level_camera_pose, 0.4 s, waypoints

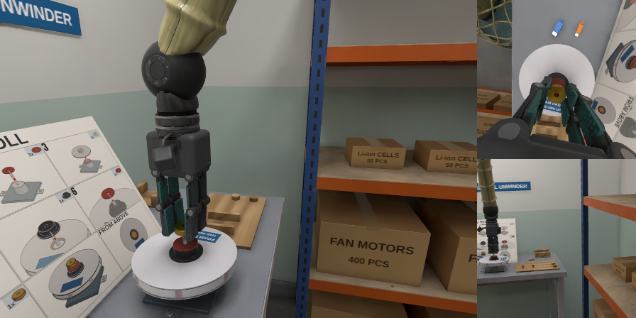R -88 225 412, 0 100 0, -94 0 35, 29. Base. Camera 347, 0 28 96, 100 0 0
R478556353500600500406500535029 B500500500

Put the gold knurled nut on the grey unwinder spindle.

R478559353500600499407500536021
